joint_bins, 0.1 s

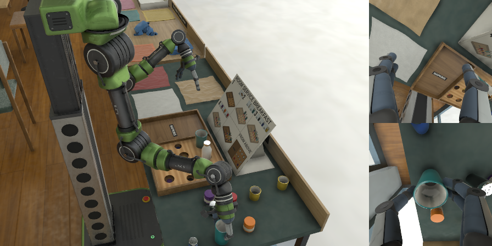R joints 40 1 98 -28 -71 -134, 385 -546 67, 0 0 -100, -10 100 0, 49, tips 0 -34 145, 12 32 146, -12 32 147. L joints 16 -1 123 40 -106 121, 447 252 193, 0 0 -100, 50 -87 0, 126, tips 0 75 145, 12 -74 147, -12 -74 147. Torso joints 701. Base. Camera 101 -1199 1135, 17 76 -63, 97 -22 -1

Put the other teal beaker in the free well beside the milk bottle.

128 128 131 128 126 127 70 128 128 128 128 128 128 128 128 128 128 128 128 128 128 128 255 128 128 128 128 128 128 128 128 128 128 128 128 128
